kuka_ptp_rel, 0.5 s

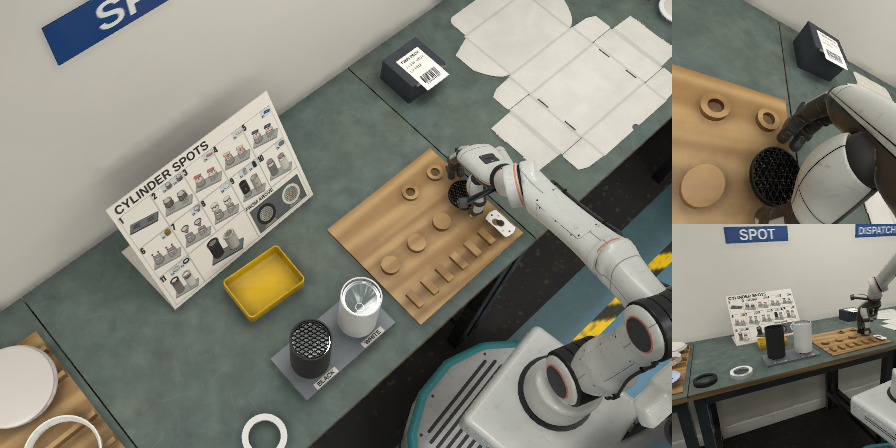R joints 27 -10 130 -16 27 6, 499 -214 31, 0 0 -100, 84 -54 0, 88, tips 21 12 177, 33 121 178, 9 121 178, -14 57 93, -30 55 85. Torso joints 323. Base. Camera 214 678 1566, 26 -36 -89, -76 -65 4

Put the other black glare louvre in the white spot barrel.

GRIP(56.6)
SET_thumb({thumb_x 0.5, thumb_y 12.4, thumb_z 0.1})
SET_index({index_x -0.1, index_y -9.6, index_z 0.0})
SET_middle({middle_x 0.0, middle_y -9.4, middle_z 0.0})
SET_ring({ring_x 0.1, ring_y 0.6, ring_z -2.5})
SET_little({little_x -0.3, little_y 0.0, little_z -1.5})
